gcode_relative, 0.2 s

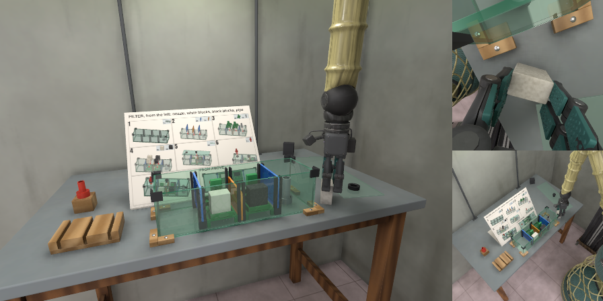R 281 -561 62, 0 0 -100, -1 -100 0, 49. Base. Camera 337 138 341, 34 -90 -27, -94 -34 -3

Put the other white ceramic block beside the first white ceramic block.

G91 G1 X-0.5 Y0.4 Z12.8 A0.0 B0.0 C0.0 S39.4
